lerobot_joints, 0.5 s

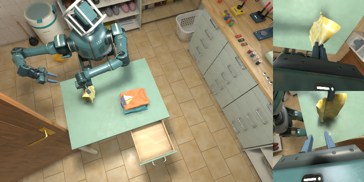R joints 108 97 -82 120 -45 93 -55, 292 -308 1051, 2 61 -79, 100 -2 1, 39. L joints 109 -3 -95 78 -61 85 83, 382 -115 983, -15 -8 -99, 7 -99 7, 3. Torso joints 316. Base. Camera 1015 108 2184, -39 11 -92, 26 97 0
{"right_j1.pos": 108.4, "right_j2.pos": 96.5, "right_j3.pos": -81.5, "right_j4.pos": 120.3, "right_j5.pos": -44.7, "right_j6.pos": 93.2, "right_j7.pos": -54.6, "right_grip.pos": 35, "left_j1.pos": 108.9, "left_j2.pos": -2.7, "left_j3.pos": -94.7, "left_j4.pos": 78.4, "left_j5.pos": -61.0, "left_j6.pos": 85.3, "left_j7.pos": 83.5, "left_grip.pos": 3, "t1.pos": 315.7, "forward.pos": 0.0, "left.pos": 0.0, "turn_left.pos": 0.0}

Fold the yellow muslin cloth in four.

{"right_j1.pos": 108.5, "right_j2.pos": 96.4, "right_j3.pos": -81.4, "right_j4.pos": 120.2, "right_j5.pos": -44.7, "right_j6.pos": 93.3, "right_j7.pos": -54.4, "right_grip.pos": 35, "left_j1.pos": 106.5, "left_j2.pos": 7.8, "left_j3.pos": -97.2, "left_j4.pos": 91.3, "left_j5.pos": -63.7, "left_j6.pos": 77.1, "left_j7.pos": 83.7, "left_grip.pos": 2, "t1.pos": 314.7, "forward.pos": 0.1, "left.pos": 0.1, "turn_left.pos": 0.0}
